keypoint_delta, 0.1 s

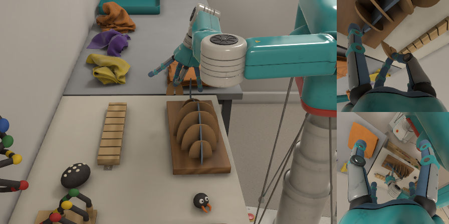R 293 242 1147, 0 100 0, -18 0 -98, 126, tips 0 -73 123, 72 0 123, 0 72 123, -72 0 123. L 26 537 1008, -36 93 1, 6 3 -100, 0, tips 0 5 122, 82 0 119, 0 -6 123, -80 0 121. Camera 682, 0 54 84, 100 -1 0

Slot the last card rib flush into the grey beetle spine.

R500500500500499500501499500 L539503519502501500502501500t500480484i500500500m500529476r497500498
